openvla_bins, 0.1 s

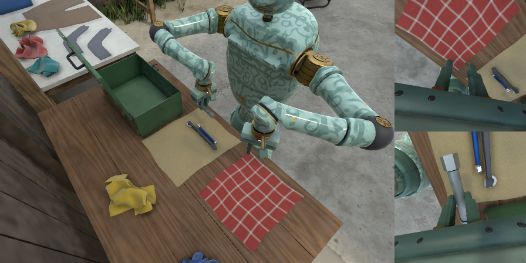R 30 -120 1037, 2 59 81, -79 50 -35, 18. L 200 71 767, 4 59 81, -93 -28 24, 28. Base. Camera 863, -2 -59 -81

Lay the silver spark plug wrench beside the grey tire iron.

125 143 118 128 128 128 0 128 128 128 128 128 128 66 128 128 128
